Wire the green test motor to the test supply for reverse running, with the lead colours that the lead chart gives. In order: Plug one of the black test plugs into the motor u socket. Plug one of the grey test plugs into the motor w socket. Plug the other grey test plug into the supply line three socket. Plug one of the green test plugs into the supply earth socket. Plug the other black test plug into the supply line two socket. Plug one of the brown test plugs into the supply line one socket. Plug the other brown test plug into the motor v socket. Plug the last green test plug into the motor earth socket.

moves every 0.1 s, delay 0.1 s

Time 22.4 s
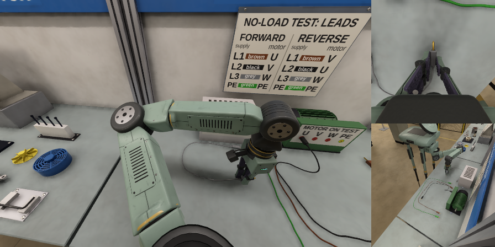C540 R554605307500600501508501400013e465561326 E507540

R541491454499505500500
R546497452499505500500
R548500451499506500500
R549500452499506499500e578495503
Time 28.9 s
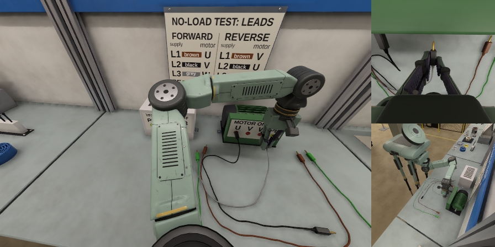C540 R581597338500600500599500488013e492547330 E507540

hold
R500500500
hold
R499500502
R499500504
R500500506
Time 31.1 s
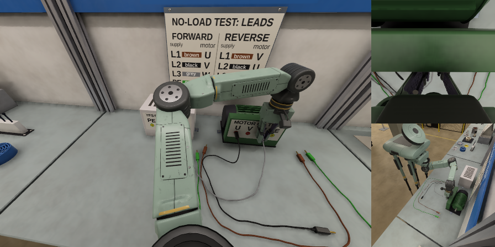C540 R582597348499600500599501487013e494548331 E507540

hold
R501501503501500499500
R500501500500500499500
R500501499
R500500498499500500500
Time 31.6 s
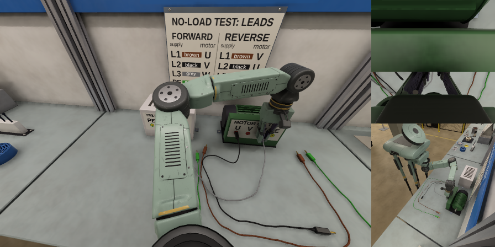C540 R582597347500600500599500487013e494549331 E507540

hold
hold
hold
R500501498500500500521
hold
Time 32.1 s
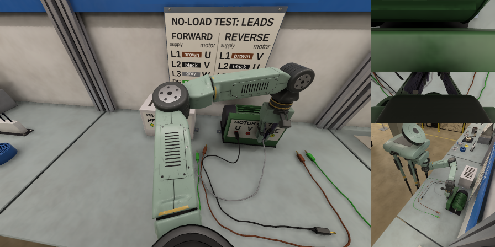C540 R582597347500600500599500487013e494549331 E507540

hold
hold
hold
hold
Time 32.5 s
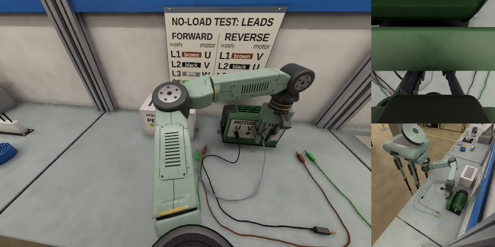C540 R582597347500600500599500487034e494549331 E507540

R500498498
R499495495
R497489490
R495482485500499500500
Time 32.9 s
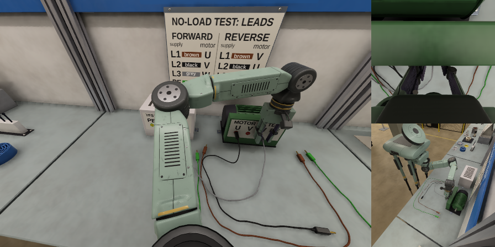C540 R582596345500600499599500487034e493548330 E507540

R486481484500497500500e487485492
R472487489500494501500
R457493495500490501500
R445497500499487500500
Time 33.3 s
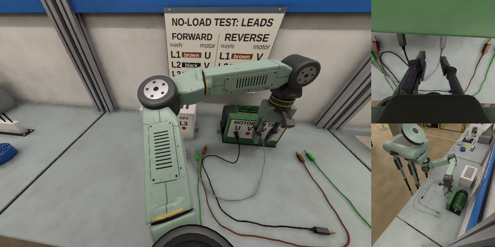C540 R573590340500600500600500494034e487543327 E507540

R437499501499485500500
R434500501499484500500
R434500502500485501500
R433500502500485501500
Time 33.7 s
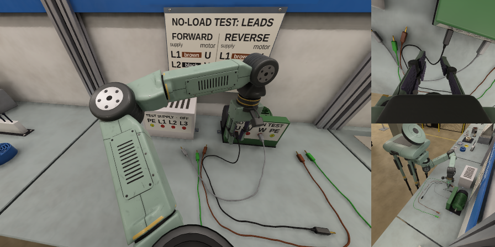C540 R547589340501600500599499516034e463544318 E507540

R434501502499484501500e451505461
R435501502499484501500e456505459
R437504502499485501500
R442512501500487501500
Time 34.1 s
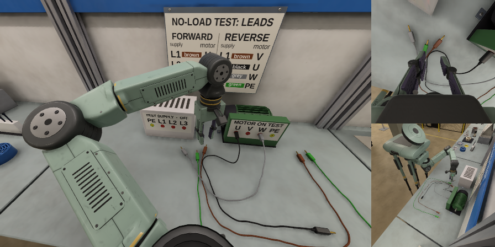C540 R519589340500600500593500538034e442546302 E507540

R455520501500489501500
R472526501500493501500
R487524501
R495517500
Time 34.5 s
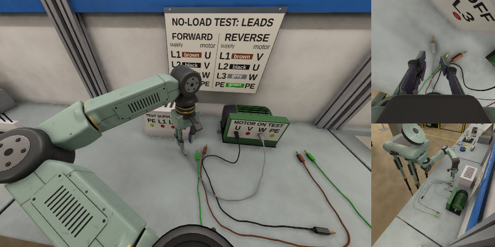C540 R502598341500600500587500550034e430553289 E507540

R499508500
R500503500500499500500
hold
hold
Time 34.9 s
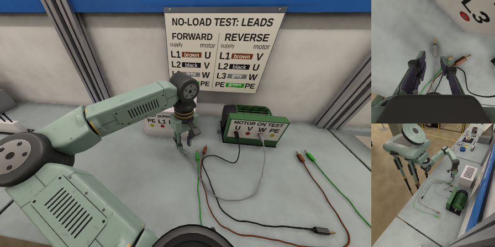C540 R501601341500600500586500551034e429556289 E507540

hold
R501504501
R502509501500500500494
R502515501
R502519501
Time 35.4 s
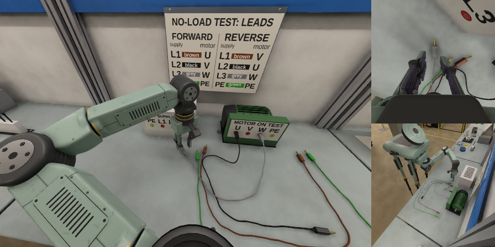C540 R502604341500600500586500551030e429556289 E507540

R502520501
R502518501
R501513500
R500508500
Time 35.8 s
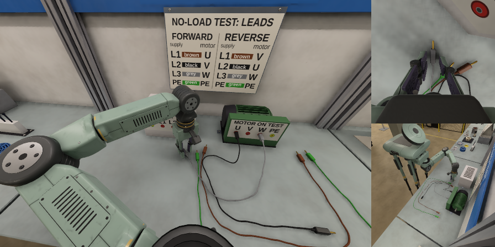C540 R503612341500600500586500551028e429560290 E507540

R500504500
hold
R500500500
R500500500500500500472
hold
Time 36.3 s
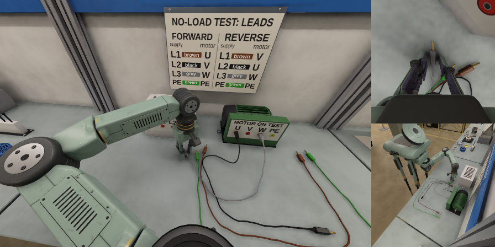C540 R503614341500600500586500551028e429561290 E507540

hold
hold
hold
hold
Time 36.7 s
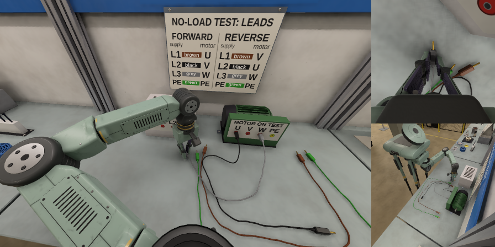C540 R503614341500600500586500551014e429561290 E507540

hold
hold
R500497500
R499492500
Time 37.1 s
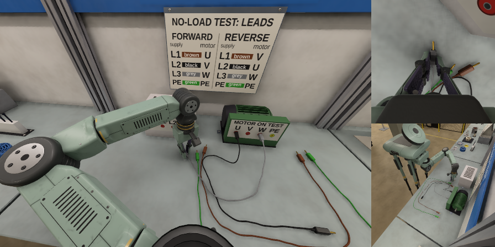C540 R503614341500600500586500551013e429561290 E507540

R499480500500501500500
R499468500500504500500
R497459499500513500500
R494458498499523500500e502485496
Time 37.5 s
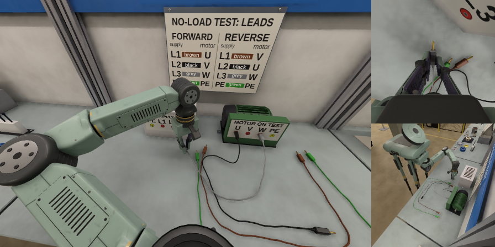C540 R502603341500600500588500547013e429558290 E507540

R491469499499533500500e501483492
R491484502500536500500e500492494
R494500508500530500500e500499499
R497512513500519500500e502498502
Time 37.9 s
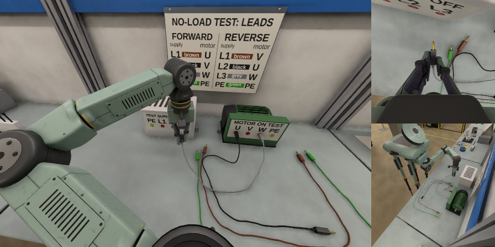C540 R499592342501600500600499501013e430552287 E507540

R499513512500509500500e502497502
R500508507
R500503503
hold
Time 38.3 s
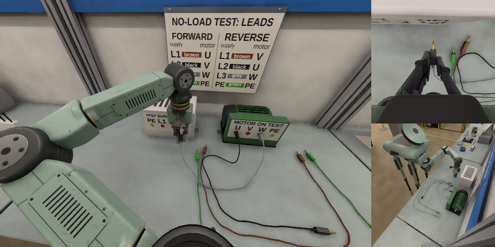C540 R499597346501600500599499489013e430552288 E507540

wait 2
R500500501500501500500
R501500503
R501500505
R501500506500500501500
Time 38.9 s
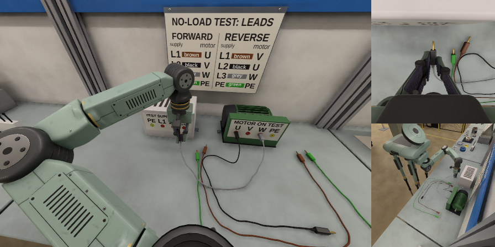C540 R499597346501600500599499488013e431552289 E507540

R501500506
R501500506
R501500506
R501500506
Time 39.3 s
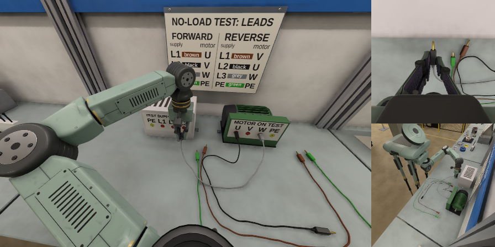C540 R499597349500600500599500488013e432552291 E507540

R501500505
R501500505501501500500
R501500506
R501500506500500500500
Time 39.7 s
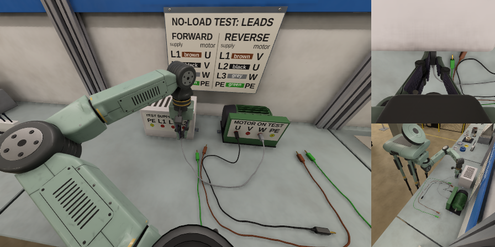C540 R499597351500600500599500488013e433552293 E507540

R500500506
R500500506
R501500505
R501500506501500500500
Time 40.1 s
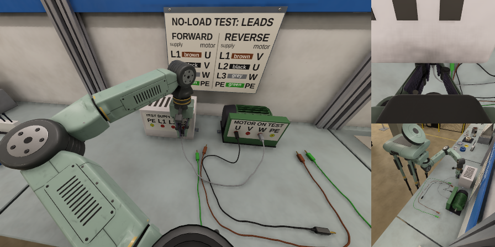C540 R500597354500600500599500488013e434552294 E507540

R501501507
R501501508
R501501507501500500500
R501501507502500500500
